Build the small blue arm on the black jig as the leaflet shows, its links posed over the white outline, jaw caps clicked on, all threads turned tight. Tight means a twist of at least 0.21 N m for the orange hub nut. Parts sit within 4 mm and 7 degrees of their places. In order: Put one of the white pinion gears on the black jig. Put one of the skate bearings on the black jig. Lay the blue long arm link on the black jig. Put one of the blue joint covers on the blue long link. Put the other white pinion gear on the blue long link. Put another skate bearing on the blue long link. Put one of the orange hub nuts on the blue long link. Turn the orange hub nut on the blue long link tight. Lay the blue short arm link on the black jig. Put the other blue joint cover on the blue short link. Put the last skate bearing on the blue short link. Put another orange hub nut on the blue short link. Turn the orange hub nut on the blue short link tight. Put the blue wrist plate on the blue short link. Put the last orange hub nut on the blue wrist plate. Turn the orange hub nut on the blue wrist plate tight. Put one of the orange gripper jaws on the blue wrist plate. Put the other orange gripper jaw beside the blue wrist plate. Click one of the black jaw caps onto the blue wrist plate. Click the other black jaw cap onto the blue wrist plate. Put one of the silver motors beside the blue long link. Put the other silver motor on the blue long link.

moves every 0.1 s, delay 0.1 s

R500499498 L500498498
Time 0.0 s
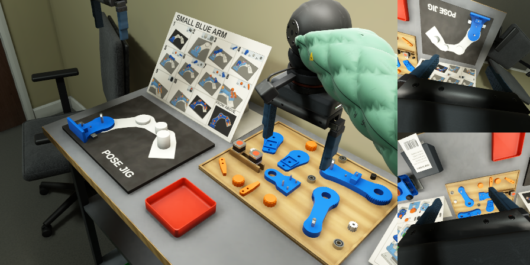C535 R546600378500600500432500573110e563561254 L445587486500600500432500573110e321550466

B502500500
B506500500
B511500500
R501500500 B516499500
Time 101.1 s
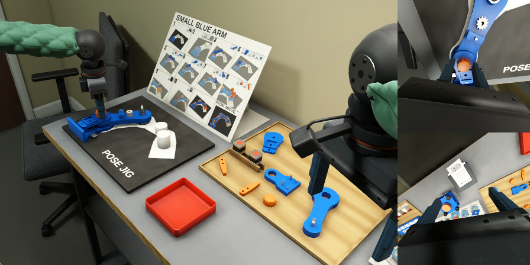C535 R551593332500600500458500591110e574568212 L428651487500600499535499406040e303582476

L499497500500462500500e504496502
L500498499500451500500
L500498499500446501500
L500499499500445501500
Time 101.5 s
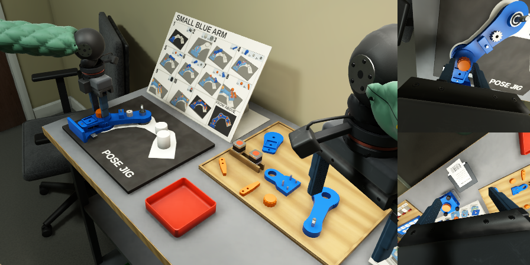C535 R551593332500600500458500591110e574569212 L428650487501600500578499438040e303582476

L500499499500445500500e506497503
L499498499500446500500
L499498499500445500500
L499499499500445500500
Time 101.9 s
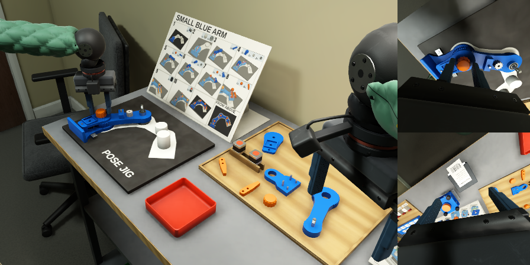C535 R551593332500600500458500591110e574568212 L428650487500600500599500516040e303582476

L500499499500445500500e506498503
L500499499500446500500
L500498499500445500500
L499499499500446500500e504498502
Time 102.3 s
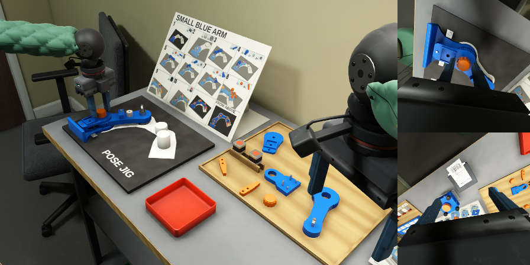C535 R551593332500600500458500591110e574568212 L428650487501600500562500578040e303582476

L500498499500445500500
L500497499500445500500
L499498499499445500500
L499499499499445500500e506498503
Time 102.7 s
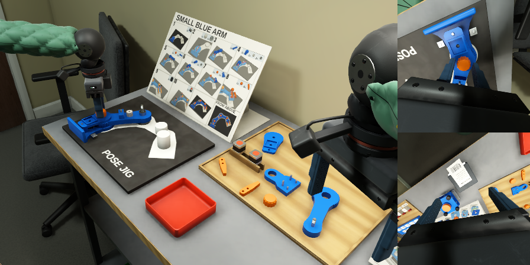C535 R551593332500600500458500591110e574568212 L428650487500600500474500597040e303582476

L500499499500446500500
L500499499500445500500
L499499499500446500500e505497502
L499498499500445500500
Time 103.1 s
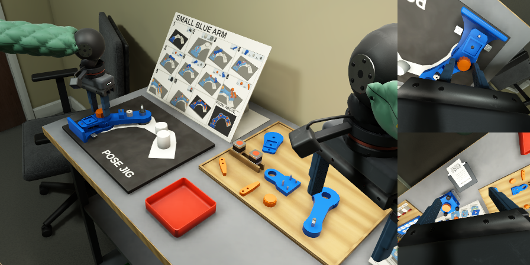C535 R551593332500600500458500591110e574568212 L428650487500600500411501546040e303582476

L500497499500445500500
L500499498499446500500
L500499499500452500500
L499498499500458500500e504497502
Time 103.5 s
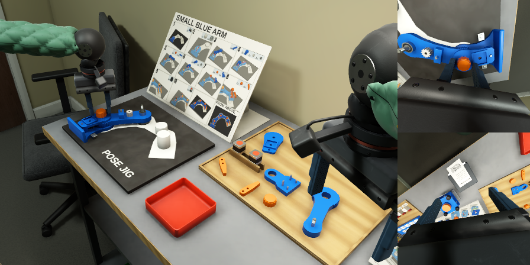C535 R551593332500600500458500591110e574568212 L428650487500600500406500466040e303582476

L499498499500471500500
L500498499500481500460
L500499498500490500500
L500499499500495500500
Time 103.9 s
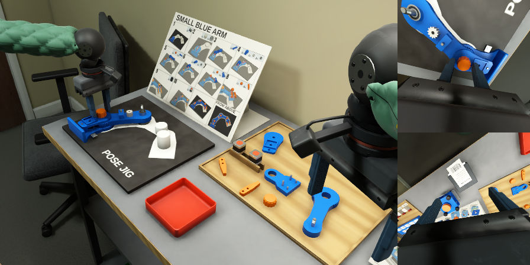C535 R551593332500600500458500591110e574569212 L428650487500600500432500426040e303582476

hold
hold
hold
hold
L499498499500513500500
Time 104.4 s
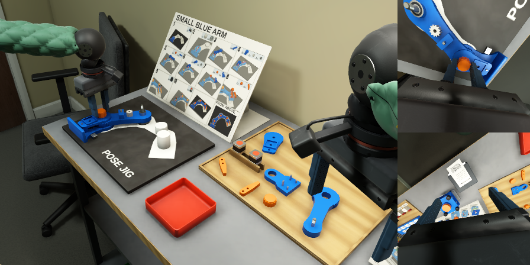C535 R551593332500600500458500591110e574569212 L428650487500600500436500423031e303582476

L499498499500527500500
L499498499500540500500
L499498499500550500500e506496503
L500499499501553500500
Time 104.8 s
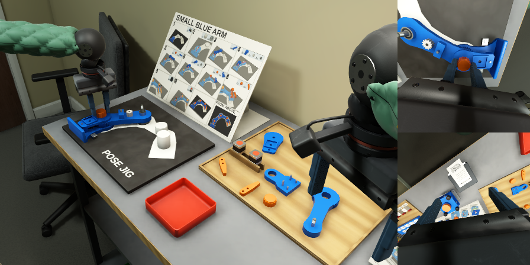C535 R551593332500600500458500591110e574569212 L428650487500600499408500461031e303582476

L500499499500555500500
L499499499500555500500
L499499499500555499500
L500499499500554500500e505497503
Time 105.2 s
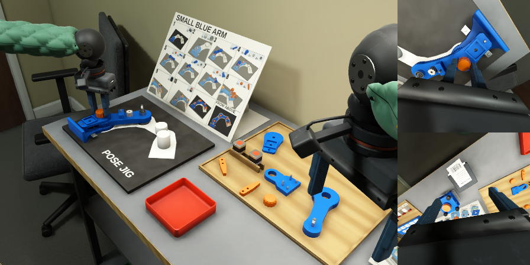C535 R551593332500600500458500591110e574568212 L428650487500600500410500543031e303582476

L500499499500554500500
L500499499500556499500
L500499499500555499500
L499499499500555500500e505496502
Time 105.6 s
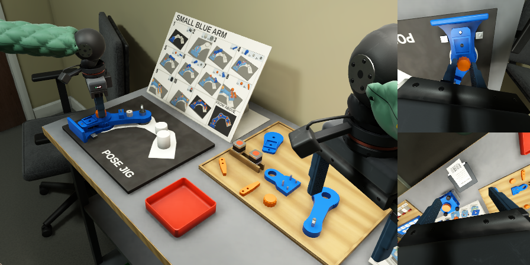C535 R551593332500600500458500591110e574568212 L428650487500600500461500592031e303582476

L500499499500554500500
L500499499500555500500
L500499499500555500500
L500499499500554500500
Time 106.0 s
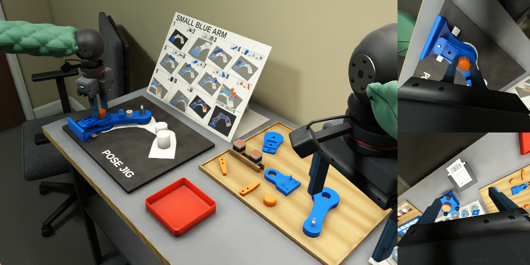C535 R551593332500600500458500591110e574568212 L428650487500600500551500586031e303582476

L500499499500556500500e505497503
L500499499500556500500
L500499499500554500500
L499499499500555499500
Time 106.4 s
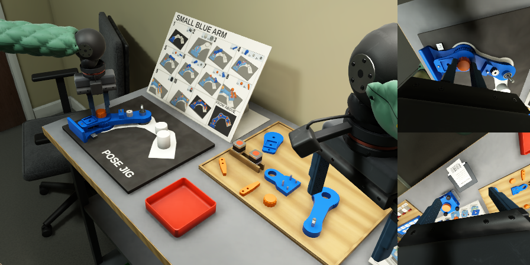C535 R551593332500600500458500591110e574568212 L428650487500600500598500519031e303582476

L499499499500554499500e503497501
L499499499500554500500
L500499499500554500500
L500499499500548499500
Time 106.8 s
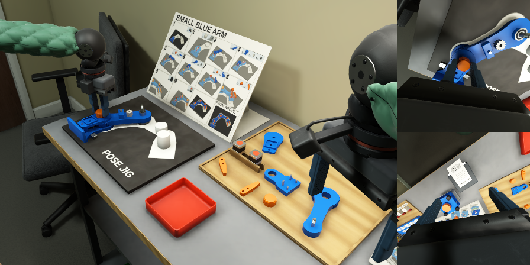C535 R551593332500600500458500591110e574569212 L428650487500600500580500440031e303582476

L500499499500540499500
L499499499500529500500
L499499499500518500510e506496503
L499499499500509500500
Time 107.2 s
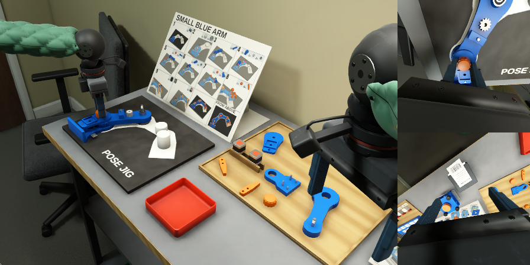C535 R551593332500600500458500591110e574568212 L428650487500600500541500409031e303582476

hold
hold
L500497499500497500500
L500498499500487500500
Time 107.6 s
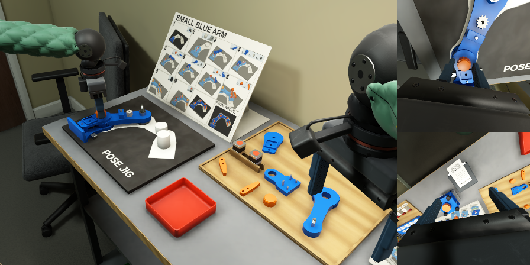C535 R551593332500600500458500591110e574568212 L428651487500600500534500406041e303581476

L500498499500474500500
L500498499500461500500
L500498499500450500500
L499499499500446500500e506496502
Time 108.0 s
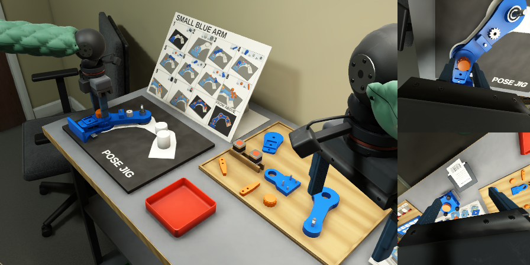C535 R551593332500600500458500591110e574568212 L428650487500600499573499432041e303582476

L499499499500446500500
L500497499500445500500
L500499498500445501500
L500499499500445501500
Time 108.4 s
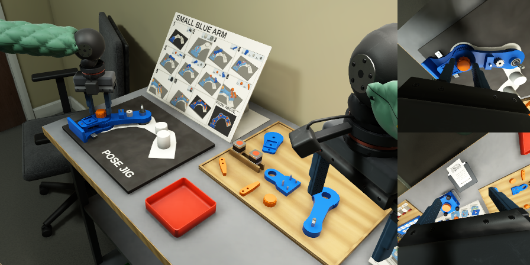C535 R551593332500600500458500591110e574568212 L428650487501600500600500509041e303582476

L499498499500446500500e504497502
L499498499500445500500
L500498499500445500500
L500499499500446500500
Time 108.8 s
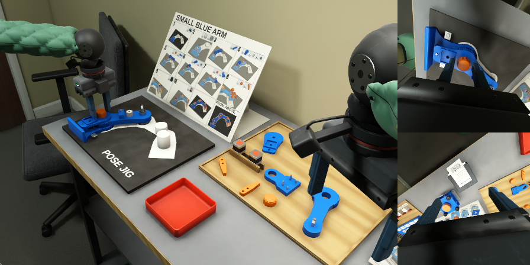C535 R551593332500600500458500591110e574568212 L428650487500600500560500580041e303582476

L499499499500446500500e504498502
L499499499500445500500
L500498499500446500500
L500499499499446500500
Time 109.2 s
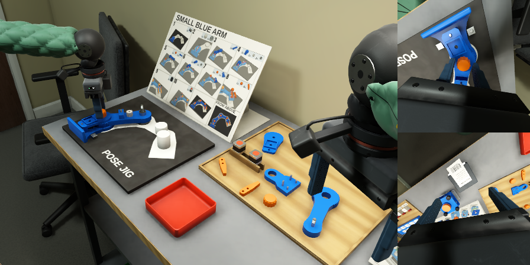C535 R551593332500600500458500591110e574569212 L428650487500600500482500598041e303582476

L500498499500445500500e505497503
L499498499500446500500
L499498499500446500500
L499499499500444500500e506499503
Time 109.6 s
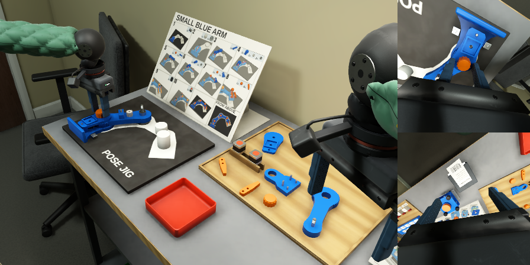C535 R551593332500600500458500591110e574568212 L428650487500600500415500553041e303582476

L500499499500445500500
L500498499500446500500
L500498499500447500500e506499503
L500499499500453500500
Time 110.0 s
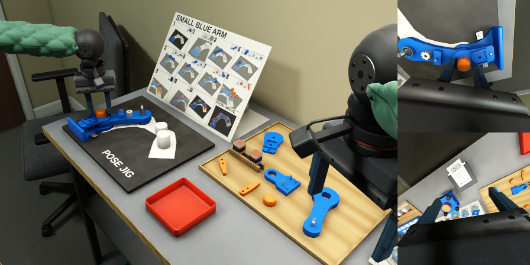C535 R551593332500600500458500591110e574568212 L428650487500600500404500472041e303582476

L500499499500461500500
L499498499500472500500
L499498498500483500460
L500498498500491499500
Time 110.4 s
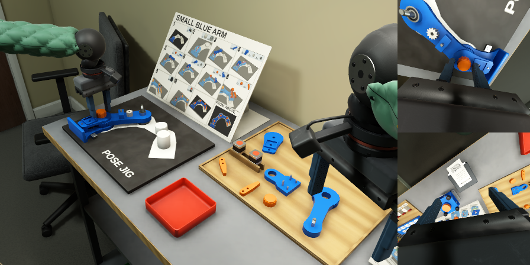C535 R551593332500600500458500591110e574568212 L428650487500600500431500428041e303582476

L500499499500496499500
L499499499500498500500
hold
hold
hold
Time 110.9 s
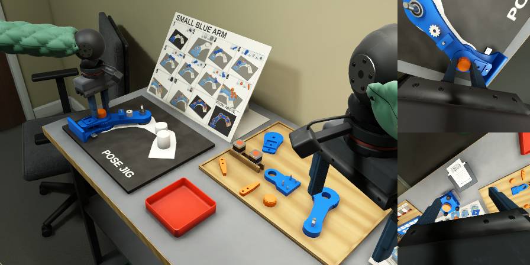C535 R551593332500600500458500591110e574568212 L428650487500600500436500423030e303582476

hold
L500499499500513500500e507496503
L500499499500527500500
L499499499501540500500
L499499499501550500500
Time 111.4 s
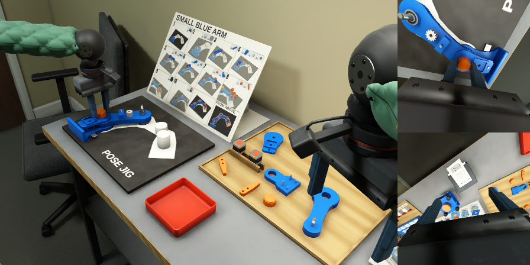C535 R551593332500600500458500591110e574568212 L428650487500600499422500437030e303582476

L499499499500553500500e506498503
L500499499500555500500
L500499499500555500500
L500499499500555499500e505498502
